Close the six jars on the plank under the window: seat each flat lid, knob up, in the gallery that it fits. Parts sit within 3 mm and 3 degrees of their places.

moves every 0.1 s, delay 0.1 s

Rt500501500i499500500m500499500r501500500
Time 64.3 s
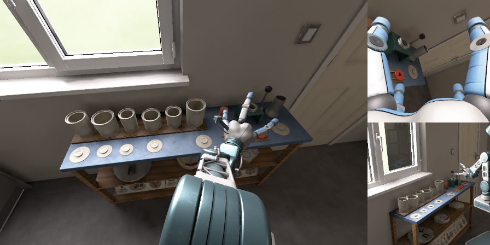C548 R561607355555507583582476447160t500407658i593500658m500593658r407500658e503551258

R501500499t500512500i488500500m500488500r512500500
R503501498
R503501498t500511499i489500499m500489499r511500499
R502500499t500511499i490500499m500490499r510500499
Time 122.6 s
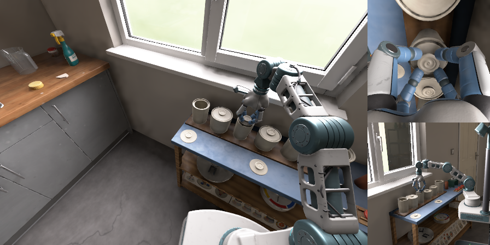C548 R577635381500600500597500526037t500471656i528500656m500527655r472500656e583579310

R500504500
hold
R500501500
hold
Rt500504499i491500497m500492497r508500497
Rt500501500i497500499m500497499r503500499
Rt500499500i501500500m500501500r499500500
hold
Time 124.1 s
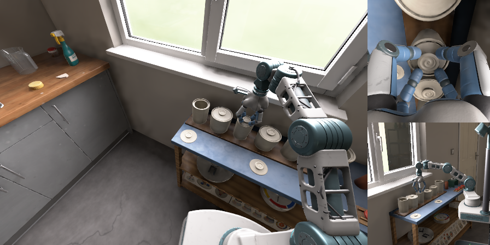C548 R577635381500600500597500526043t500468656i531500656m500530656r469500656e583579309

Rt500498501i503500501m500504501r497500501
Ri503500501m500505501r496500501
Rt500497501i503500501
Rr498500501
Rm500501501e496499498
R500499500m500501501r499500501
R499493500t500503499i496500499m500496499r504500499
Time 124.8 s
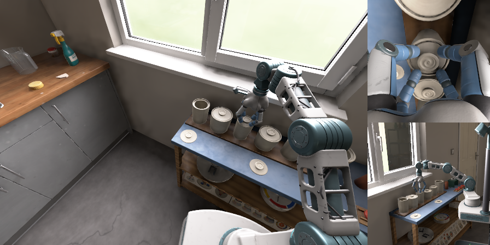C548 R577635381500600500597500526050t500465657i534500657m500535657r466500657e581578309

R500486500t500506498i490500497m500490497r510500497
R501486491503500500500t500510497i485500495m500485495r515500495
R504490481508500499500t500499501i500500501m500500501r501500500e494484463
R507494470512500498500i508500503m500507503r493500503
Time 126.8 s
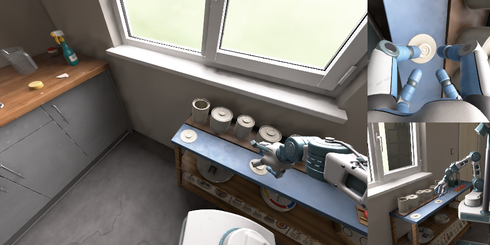C548 R585649330511593536595480522047t500467657i534500658m500533658r467500658e578551245

R501504502496500501500
R502508504492500503500
R503511507488500504500
R503512506486500504500
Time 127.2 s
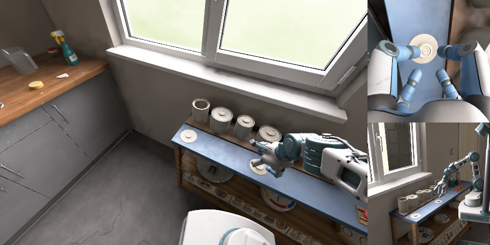C548 R586652331509596528596484524047t500467657i534500658m500533658r467500658e580552252

R503515507485500504500
R503517507485500504500
R503519506487500504500
R502519505490501503500
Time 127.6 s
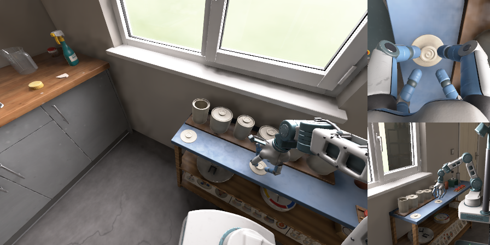C548 R587658333502600507596496526047t500467657i534500658m500533658r467500658e583556269

R502517502495501502500
R501514501
R500510499500500500500
R499507500
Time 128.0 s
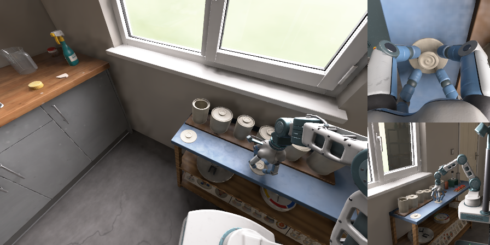C548 R587665334500600500597500526047t500467657i534500658m500533658r467500658e584559275

R500504500
R500502500
hold
R500501500
Rt500504501i495500500m500495500r505500500
hold
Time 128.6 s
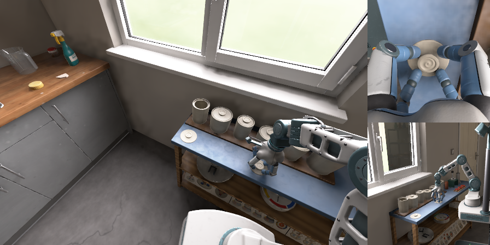C548 R587666334500600500597500525046t500468657i533500658m500533658r467500658e584559275

Rt500505500i495500500m500495500r505500500
Rt500506500i495500500m500495500r501500500
Rt500501500i495500500m500499500
Rt500502499i499500499m500498499r502500499
Rt500505497i494500497m500492497r509500497
Rt500509496i488500495m500486495r515500495
R500500500t500512495i485500493m500483493r517500493
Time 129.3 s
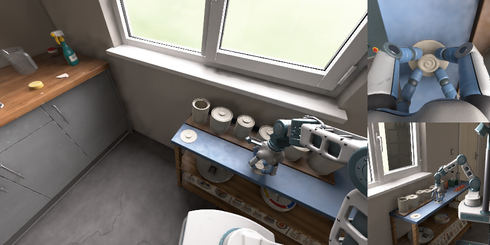C548 R587666334500600500597500525037t500472657i527500657m500528657r471500658e584559275

R500494500t500511496i485500494
R499487501
R492482506504500499500
R484480513508500498500
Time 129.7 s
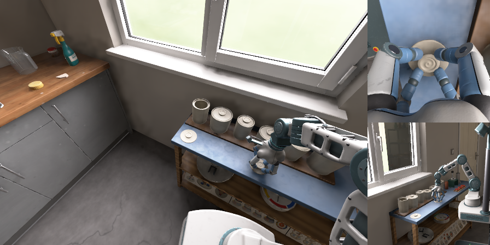C548 R587663334500600501597500525036t500473657i527500657m500528657r471500657e583558273

R476478518511500498500
R472477522513500498500
R469476525515499499500
R466476528516499500500
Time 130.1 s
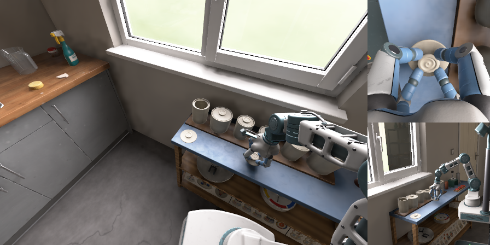C548 R577653343503598518597492525036t500473657i527500657m500528657r471500657e579555268

R465476530516500502500
R465477531514500503500e491501501
R467478533509499503500e491504510
R467478535505499503500
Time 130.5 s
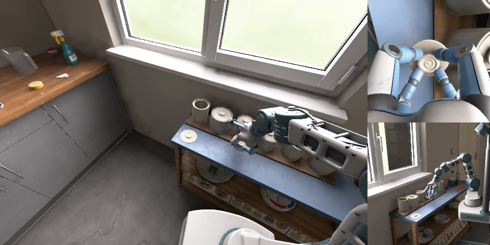C548 R562643357501593538597489523036t500473657i527500657m500528657r471500657e576555269

R468479538503499504500
R469480538502499503500
R470481539500499502500
R469483542497500502500
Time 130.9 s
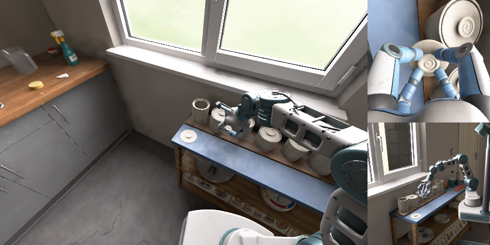C548 R548634373496591541597493525036t500473657i527500657m500528657r471500657e572558283

R469485544493500501500
R470487544489499500500
R470490545486500499500
R472492543485500498500
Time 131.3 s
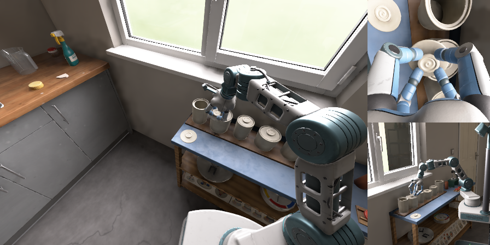C548 R536628391495596528597498526036t500473657i527500657m500528657r471500657e562566310

R477496534487500497500
R484499525490500498500
R487499520492500498500
R489501519493500498500
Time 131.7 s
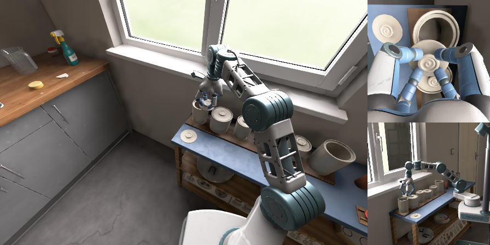C548 R527626405498600510597500526036t500473657i527500657m500528657r471500657e549574333

R488503515495500498500
R492505513496500499500
R493504511497500499500e473497512
R494505508498500499500e476494505
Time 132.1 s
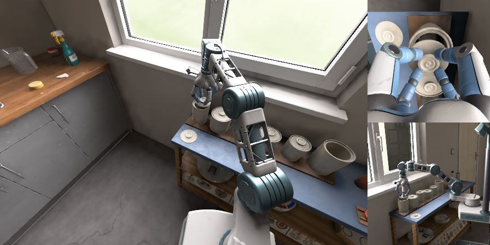C548 R523627411499600501597501526036t500473657i527500657m500528657r471500657e536574342

Re487494499
hold
hold
hold
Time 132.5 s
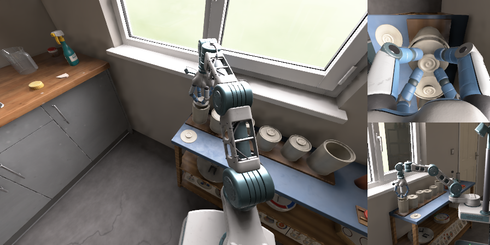C548 R522628413500600500597500526036t500473657i527500657m500528657r471500657e533573342

R501503499
R503506499e500495497
R502508500500500500500e498495497
R498508500e497497498
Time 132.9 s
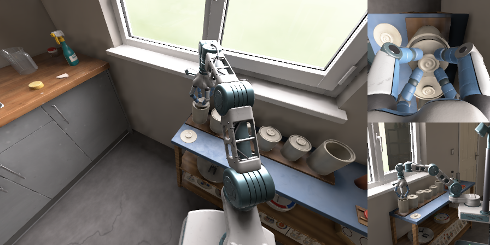C548 R522630412500600500597500526036t500473657i527500657m500528657r471500657e533572341

R500508500
R502507500
hold
hold
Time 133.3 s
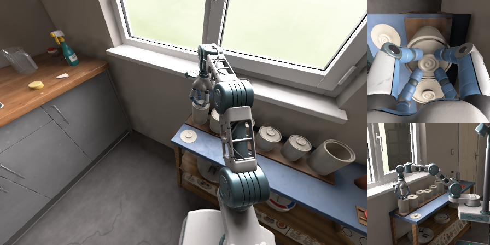C548 R522633412500600500597500526036t500473657i527500657m500528657r472500657e533571341

hold
R500501500t500505498i493500497m499492497r508500497
Rt500501500i501500500m500501500r500500501
Rt500498500i502500500m500502500r498500500
Rt500496500i504500500m500504500r496500500
Rt500496500r496500500
Rt500497500m500503500
Ri502500500m500503500r497500500
Rt500498500r497500500
R500497500m500502500r497500500
R500490500r497500500
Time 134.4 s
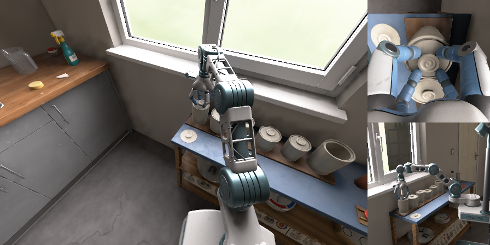C548 R522633412500600500597500526046t500467657i532500657m500533657r467500657e533571341

R498485495502500501500i501500500r500500501e506492492
R495485486507500502500r501500500e512476474
R492488475511500503500e515464454
R488493467515500504500i501500500
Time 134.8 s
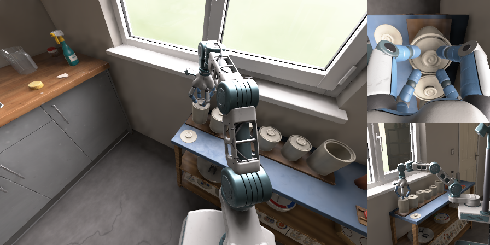C548 R521628409498600507597500526048t500467657i533500657m500534657r466500658e537562330

R485501463516500506500
R484509461516500507500
R484518462514500507500
R482526464512499507500
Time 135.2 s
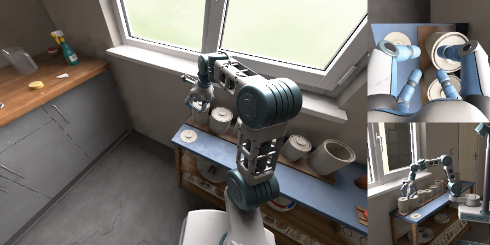C548 R514629394490595531597501526048t500467657i533500657m500534657r466500657e543551305

R482532469508499506500
R483534473504499505500
R484532478
R486528482499500502500
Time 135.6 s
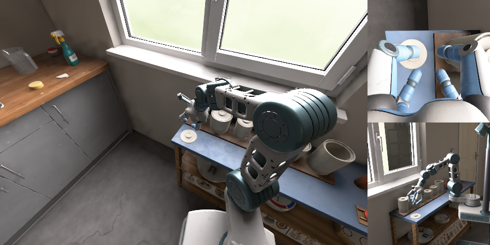C548 R506643382483590541596506527048t500467657i533500657m500534657r466500657e544550298

R491520488498500501500
hold
hold
hold
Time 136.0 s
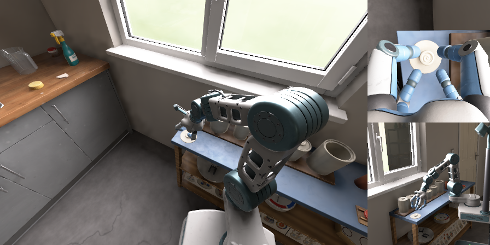C548 R502649378482590539596508527048t500467657i533500657m500534657r466500657e542550299

R500500500
R500501500
R500504502496500498500
R501508504491500496500
R501511506487500494500
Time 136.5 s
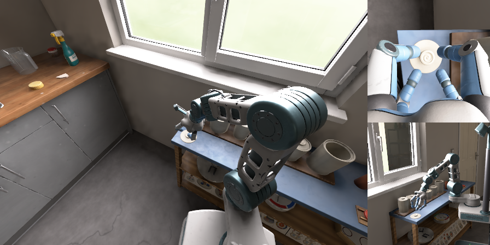C548 R502650378484592535596507527048t500467657i533500657m500534657r466500657e540551303

R501513506485500493500
R501515507484500492500
R501517507484500492500
R501518507486500493500
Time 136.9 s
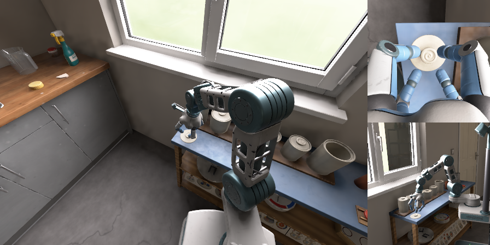C548 R503656380493599514597503526048t500467657i533500657m500534657r466500657e532556317

R501519505489500494500
R501517502494500497500
R501514501498500499500
R501510500
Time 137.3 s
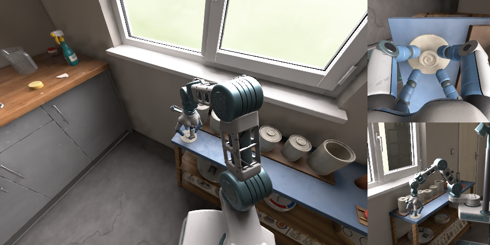C548 R504664381500600500597500526048t500467657i533500657m500534657r466500657e528561326

R500508500
hold
hold
Rt500504500i496500500m500496500r504500500
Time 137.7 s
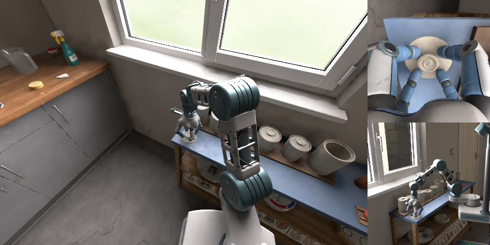C548 R504667382500600500597500526048t500467657i533500657m500534657r466500657e528561327

hold
R500501500t500504500m500496500r504500500
Rt500504500i496500500m500496500r504500500
Rt500504500i496500500m500496500r504500500
Rt500499500m500496500r499500500
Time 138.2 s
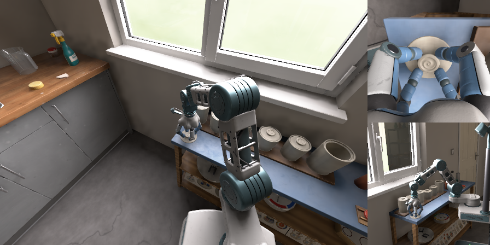C548 R504667382500600500597500526039t500471657i528500657m500529658r470500658e528561327

Rt500502499i498500499m500497499r503500499
Rt500506498i492500497m500492497r509500497
Rt500510496i487500494m500487494r515500494
Rt500510496i486500494m500486494r516500494
R500500500
R500494500
R502487500501500500500
R510483496504500502500
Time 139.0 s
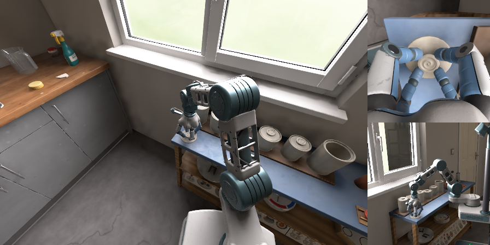C548 R504665381500600500597500526036t500472657i527500657m500527657r472500657e528560325

R520483490508500504500
R530483485512500505500
R535484482514500505500
R540484480515500504500
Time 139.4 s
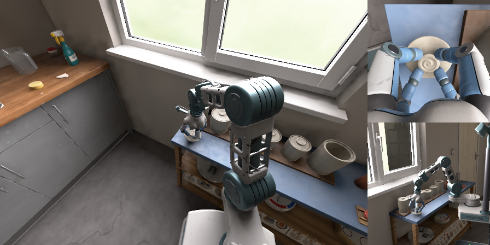C548 R513658377495599514597502526036t500472657i527500657m500527657r472500657e540553309

R544484478515500503500
R546484477514501501500e539497443
R546485478511501500500e539502447
R547485479507501498500e539504455
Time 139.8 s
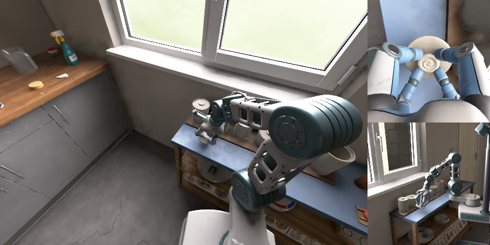C548 R532651368492593536597499525036t500472657i527500657m500527657r472500657e557551285

R548485480503501496500e537504462
R547485480500501495500e534503468
R547486481499501495500e531502471
R548486482499501495500e527500474
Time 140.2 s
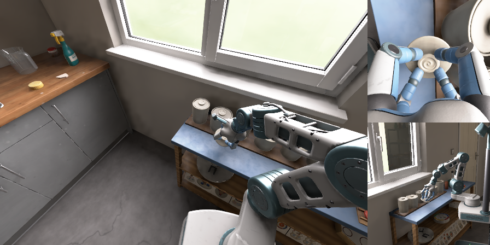C548 R552644359497591540597492524036t500472657i527500657m500527657r472500657e572552269

R548486483499501495500e523499475
R548486484499501494500e518498477
R549486486499501494500e512499479
R549486487499502494500e505500481
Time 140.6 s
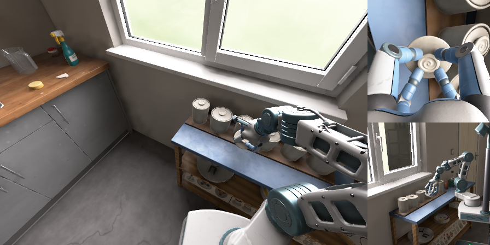C548 R573639352505592540596485523036t500472657i527500657m500527657r472500657e579552259

R550486488498502494500e501500483
R550487488498501494500
R550488488498501494500
R550487489499502494500
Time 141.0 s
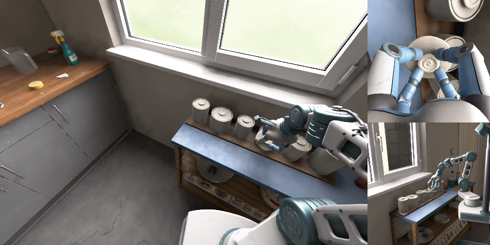C548 R595633346513592537595477522036t500472657i527500657m500527657r472500657e579552253

R550487490499502495500
R551488490497501496500
R551489490494501497500
R551489491491501500500
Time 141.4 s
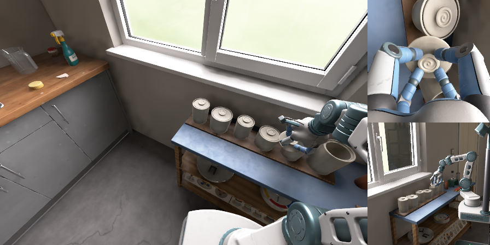C548 R617627341520592533594472521036t500472657i527500657m500527657r472500657e579551255

R552490492488501503500
R552492493487501506500
R550494494486501507500
R547498495487501508500
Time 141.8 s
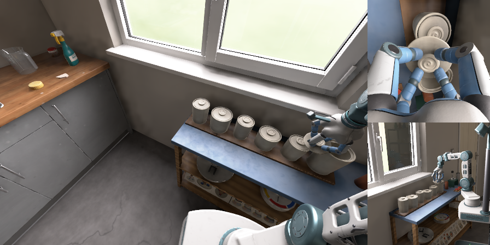C548 R639623337513598516595483525036t500472657i527500657m500527657r472500657e590551271

R543501496488500509500
R536505496491500507500
R527508498494501505500
R514505499
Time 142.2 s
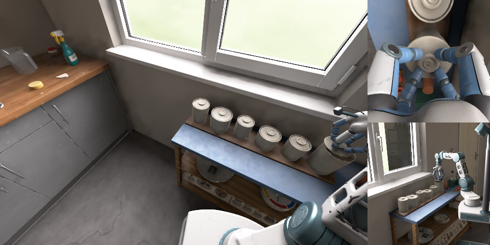C548 R656625334501600501597499526036t500472657i527500657m500527657r472500657e604558284

R505502500
hold
hold
hold
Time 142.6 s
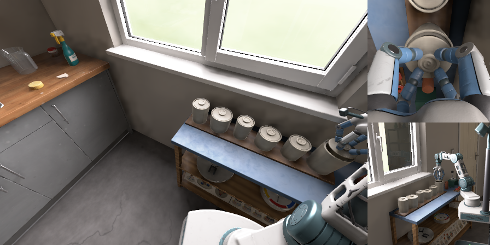C548 R658626333500600499597500525036t500472657i527500657m500527657r472500657e606559285

hold
R499503500i487499495r515499494
R499507500i487499495r515499494
R500508500i487499495r515499494
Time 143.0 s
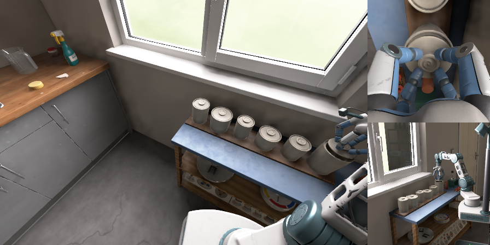C548 R658627334500600500597500525036t500472657i527500657m500527657r472500657e605559285

R500508500i487499495r515499494
R500507500501499500500i487499494r515499494
R499507500i487499494r515499494
R500504500500500500500i487499495r515499494
